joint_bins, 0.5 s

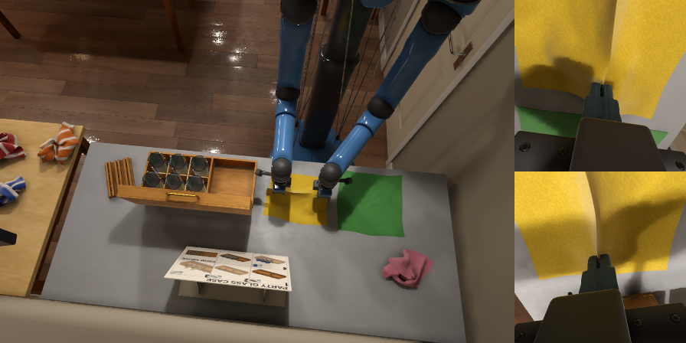R joints 0 4 87 0 -90 -90, 461 -218 874, 1 0 -100, 100 -1 1, 2. L joints -34 17 70 -1 -86 -57, 465 -36 875, 1 0 -100, -100 1 -1, 2. Torso joints 825. Base. Camera 965 -260 2255, -39 -4 -92, -9 100 0

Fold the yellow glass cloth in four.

123 130 148 127 112 133 2 132 125 155 125 110 124 0 128 128 128 128
